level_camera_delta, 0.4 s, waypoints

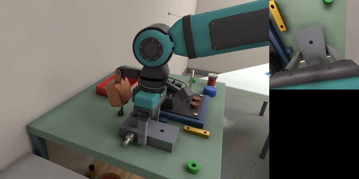R 50 317 424, 0 100 0, -41 0 -91, 85. Camera 1190, 2 43 90, 100 -4 0

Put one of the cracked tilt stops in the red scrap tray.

R508431506500487500500
